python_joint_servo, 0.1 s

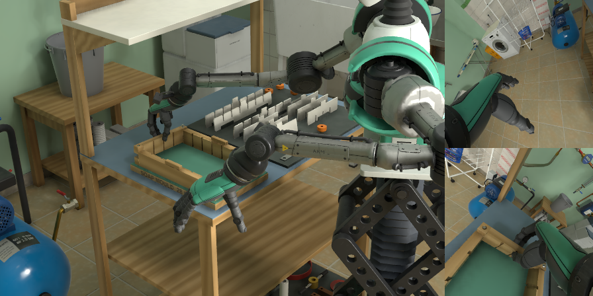R joints 49 16 -32 52 8 -62 50, 670 -257 882, 2 4 -100, 87 -49 0, 15, tips 15 31 124, 24 61 125, 6 61 125, -10 43 56, -22 42 51. L joints 88 119 -90 129 82 -50 13, 336 449 1069, 0 0 -100, -100 0 0, 96, tips 15 12 123, 21 -106 124, 4 -106 125, -13 -107 122, -28 -104 102. Torso joints 352. Base. Camera 46 1548 1833, 21 -86 -47, -98 -22 -3
right.servo_j([0.850, 0.283, -0.556, 0.910, 0.141, -1.088, 0.865])
right.gripper.move(0.015)
right.move_thumb(0.015, 0.031, 0.124)
right.move_index(0.024, 0.061, 0.125)
right.move_middle(0.006, 0.061, 0.125)
right.move_ring(-0.010, 0.043, 0.056)
right.move_little(-0.022, 0.042, 0.051)
left.servo_j([1.540, 2.081, -1.563, 2.250, 1.433, -0.876, 0.222])
left.gripper.move(0.096)
left.move_thumb(0.015, 0.012, 0.123)
left.move_index(0.021, -0.106, 0.124)
left.move_middle(0.004, -0.106, 0.125)
left.move_ring(-0.013, -0.107, 0.122)
left.move_little(-0.028, -0.104, 0.102)
torso.move(0.352)
base.move(0.000, 0.000, 0.000)

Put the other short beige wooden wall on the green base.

right.servo_j([0.854, 0.272, -0.558, 0.871, 0.139, -1.063, 0.864])
right.gripper.move(0.000)
right.move_thumb(0.016, 0.046, 0.120)
right.move_index(0.022, 0.054, 0.123)
right.move_middle(0.006, 0.054, 0.123)
right.move_little(-0.021, 0.042, 0.051)
left.servo_j([1.539, 2.072, -1.562, 2.246, 1.429, -0.878, 0.227])
